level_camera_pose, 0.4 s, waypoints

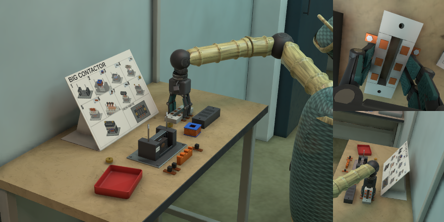R 68 911 2081, 0 100 0, -86 0 51, 58. Camera 937, 1 40 92, 100 -1 0
R517728770500600500414500551058

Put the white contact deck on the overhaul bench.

R517728770500600501414500550074
